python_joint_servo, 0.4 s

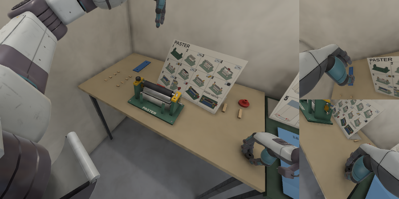R joints 105 53 -92 121 54 -50 35, 644 -79 827, 1 1 -100, 73 68 1, 19, tips 21 36 153, 34 76 155, 9 76 154. L joints 131 71 -81 90 64 -87 51, 776 591 1169, 0 0 -100, -82 -57 0, 43, tips 22 -26 153, 34 -90 154, 9 -89 154. Torso joints 395. Base. Head 47 45. Camera 205 59 1348, 48 52 -71, 73 -69 0
right.servo_j([1.831, 0.926, -1.601, 2.116, 0.943, -0.872, 0.610])
right.gripper.move(0.019)
right.move_thumb(0.021, 0.036, 0.153)
right.move_index(0.034, 0.076, 0.155)
right.move_middle(0.009, 0.076, 0.154)
left.servo_j([2.293, 1.234, -1.406, 1.568, 1.121, -1.518, 0.881])
left.gripper.move(0.043)
left.move_thumb(0.022, -0.026, 0.153)
left.move_index(0.034, -0.090, 0.154)
left.move_middle(0.009, -0.089, 0.154)
torso.move(0.395)
base.move(0.000, 0.000, 0.000)
head.move(0.816, 0.785)

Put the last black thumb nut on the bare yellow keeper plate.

right.servo_j([1.930, 0.882, -1.582, 2.119, 1.119, -0.900, 0.477])
right.gripper.move(0.005)
right.move_thumb(0.023, 0.059, 0.146)
right.move_index(0.032, 0.065, 0.151)
right.move_middle(0.008, 0.065, 0.150)
left.servo_j([2.292, 1.234, -1.407, 1.565, 1.122, -1.516, 0.880])
left.gripper.move(0.042)
left.move_thumb(0.022, -0.027, 0.153)
left.move_index(0.033, -0.090, 0.154)
left.move_middle(0.009, -0.089, 0.155)
